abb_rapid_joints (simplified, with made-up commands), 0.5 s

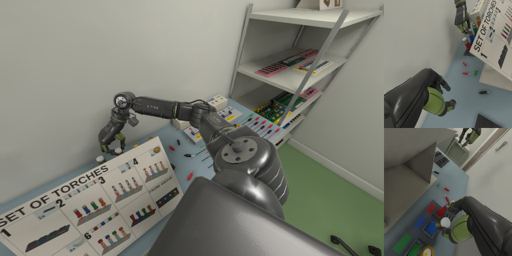R joints 56 47 -51 84 -88 73 135, 526 -221 137, -1 1 -100, 33 94 0, 19, tips 15 29 124, 24 64 125, 6 62 124, -10 43 56, -22 42 51. L joints 97 49 -97 84 113 -56 -31, 556 195 232, 0 0 -100, -50 87 0, 13, tips 15 -27 124, 15 -66 125, 7 -44 74, -10 -40 66, -21 -39 60. Torso joints 469. Base. Head -59 44. Camera 66 -70 622, 37 -62 -70, -86 -51 0
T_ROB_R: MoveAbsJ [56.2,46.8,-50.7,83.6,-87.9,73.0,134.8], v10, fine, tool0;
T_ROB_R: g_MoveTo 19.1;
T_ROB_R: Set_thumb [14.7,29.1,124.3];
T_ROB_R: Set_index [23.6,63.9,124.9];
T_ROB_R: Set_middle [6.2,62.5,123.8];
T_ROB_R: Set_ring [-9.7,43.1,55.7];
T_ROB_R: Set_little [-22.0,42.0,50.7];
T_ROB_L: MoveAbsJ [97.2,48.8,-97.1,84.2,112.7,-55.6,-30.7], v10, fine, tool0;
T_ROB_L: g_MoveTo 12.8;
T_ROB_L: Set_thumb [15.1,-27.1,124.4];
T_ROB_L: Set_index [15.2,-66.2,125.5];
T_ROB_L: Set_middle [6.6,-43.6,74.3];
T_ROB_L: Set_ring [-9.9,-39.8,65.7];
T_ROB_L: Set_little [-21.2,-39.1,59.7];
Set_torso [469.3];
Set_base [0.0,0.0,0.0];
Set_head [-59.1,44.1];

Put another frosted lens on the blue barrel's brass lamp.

T_ROB_R: MoveAbsJ [57.1,47.1,-50.5,84.3,-87.7,74.0,135.8], v20, fine, tool0;
T_ROB_R: g_MoveTo 3.7;
T_ROB_R: Set_thumb [16.8,44.0,120.2];
T_ROB_R: Set_index [22.6,55.8,122.8];
T_ROB_R: Set_middle [6.2,58.5,122.8];
T_ROB_R: Set_ring [-9.8,43.3,55.6];
T_ROB_R: Set_little [-21.6,42.0,50.7];
T_ROB_L: g_MoveTo 12.5;
T_ROB_L: Set_thumb [15.5,-27.3,124.4];
T_ROB_L: Set_index [14.7,-65.7,125.3];
T_ROB_L: Set_middle [6.5,-43.7,74.3];
T_ROB_L: Set_ring [-10.0,-39.9,65.7];
T_ROB_L: Set_little [-20.9,-39.0,59.7];
Set_head [-59.0,44.1];
